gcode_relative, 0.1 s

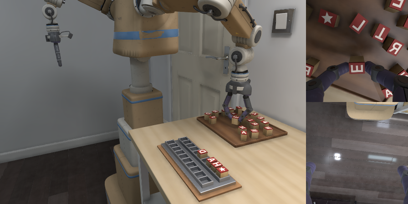R 388 -129 251, 0 0 -100, 0 100 0, 126, tips 0 -74 146, 0 74 147. L -187 513 52, 0 0 -100, -37 93 0, 19, tips 0 18 146, 0 -18 146. Base. Camera 411 1083 395, -38 -86 -33, -91 42 -5

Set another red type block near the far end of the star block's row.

T2 G91 G1 X4.2 Y2.1 Z8.8 A0.0 B0.1 C1.3 S4.6
